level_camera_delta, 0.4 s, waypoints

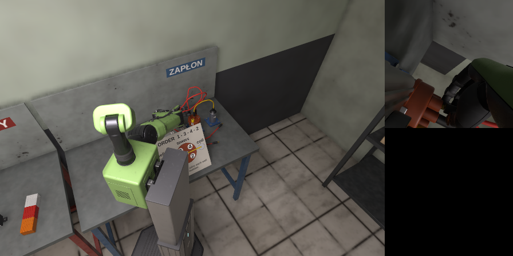R -37 1207 1207, 97 16 -17, 17 -1 98, 9, tips 4 36 123, 22 60 125, 3 61 126, -10 43 56. Base. Camera 1348, -1 75 67, 100 1 0

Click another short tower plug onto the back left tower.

R501504498499500501513t505490501i500509500m501507499r500498504 B500500500
